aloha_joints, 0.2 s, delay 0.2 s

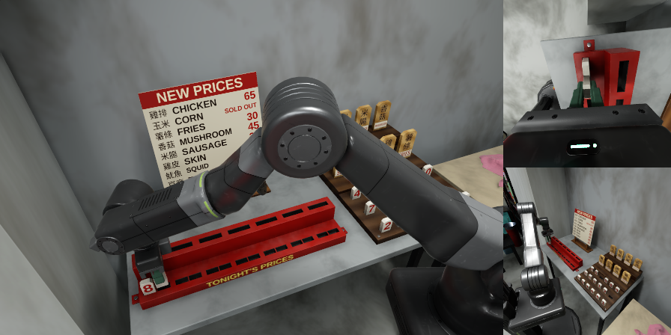R joints -88 61 54 0 65 -23, 143 657 47, 0 0 -100, 93 36 0, 11. Torso joints 490. Base. Camera -294 399 685, 79 5 -61, 3 -100 -5
[-1.542, 1.070, 0.943, 0.002, 1.130, -0.395, 0.10, 0.490, 0.000, 0.000, 0.000]

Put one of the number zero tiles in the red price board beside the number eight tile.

[-1.541, 1.079, 0.943, 0.002, 1.120, -0.396, 0.00, 0.490, 0.000, 0.000, 0.000]
